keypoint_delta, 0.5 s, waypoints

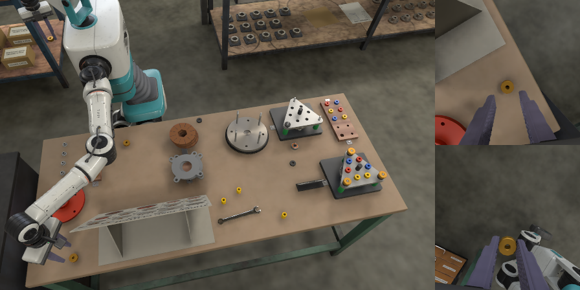R -815 990 1255, 0 100 0, 86 0 50, 29. L -513 1062 257, 0 100 0, -16 0 -99, 40. Base. Camera 1157, 0 84 54, 100 0 0

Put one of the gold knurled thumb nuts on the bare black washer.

R500500500524500514475500486 L502579499499499501496499501 B500500500
